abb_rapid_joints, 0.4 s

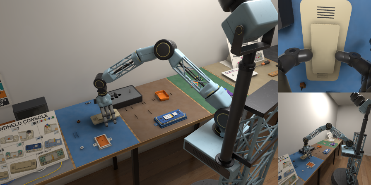R joints -10 52 28 79 -27 56 -123, 770 360 50, 1 -1 -100, -97 22 -1, 43, tips 0 -36 158, 30 101 174, 0 31 160, -30 101 173. Torso joints 487. Base. Camera -438 1036 1115, 65 -53 -55, -65 -76 -3
MoveAbsJ [-10.4,51.7,27.9,79.0,-27.2,55.7,-122.5], vmax, fine, tool0;
g_MoveTo 43.1;
Set_thumb [0.0,-35.7,157.9];
Set_index [30.3,101.2,173.6];
Set_middle [0.0,30.7,159.9];
Set_ring [-30.3,100.8,173.5];
Set_torso [487.2];
Set_base [0.0,0.0,0.0];

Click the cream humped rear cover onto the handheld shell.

MoveAbsJ [-9.1,46.3,26.7,85.6,-25.3,50.7,-114.6], vmax, fine, tool0;
g_MoveTo 28.2;
Set_thumb [0.0,-32.7,156.5];
Set_index [30.3,95.9,176.2];
Set_middle [0.0,25.7,158.3];
Set_ring [-30.3,94.7,176.5];
